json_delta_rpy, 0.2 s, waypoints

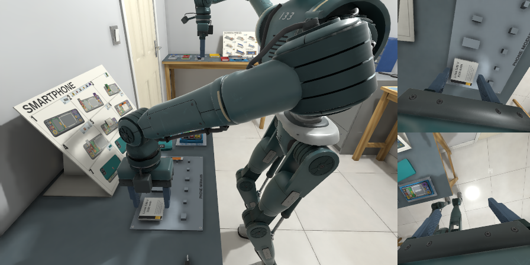R 360 -289 1131, 0 0 -100, 0 -100 0, 110. L 470 383 888, 0 -1 -100, -100 -1 0, 64. Base. Camera 347 716 1280, 3 -86 -50, -100 -3 0

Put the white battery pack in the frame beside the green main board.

{"left": {"position": {"x": 0.0, "y": -0.1, "z": -1.4}, "rotation": {"roll": 0.1, "pitch": 0.0, "yaw": -0.1}}}
